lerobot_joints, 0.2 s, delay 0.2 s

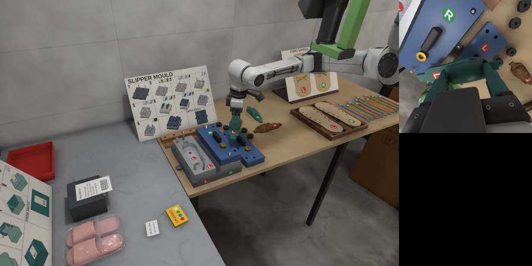R joints 18 73 -98 117 71 -91 46, 714 266 130, -1 -1 -100, 81 -59 0, 71. Torso joints 487. Base. Camera -56 762 717, 75 -32 -58, -39 -92 1
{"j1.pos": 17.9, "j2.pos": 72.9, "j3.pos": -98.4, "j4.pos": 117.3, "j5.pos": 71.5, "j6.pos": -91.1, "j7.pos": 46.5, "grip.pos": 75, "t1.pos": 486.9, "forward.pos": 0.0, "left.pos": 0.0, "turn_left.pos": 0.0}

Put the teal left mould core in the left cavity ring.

{"j1.pos": -0.2, "j2.pos": 74.5, "j3.pos": -95.7, "j4.pos": 101.0, "j5.pos": 73.5, "j6.pos": -87.4, "j7.pos": 28.1, "grip.pos": 65, "t1.pos": 487.3, "forward.pos": 0.0, "left.pos": 0.0, "turn_left.pos": 0.0}
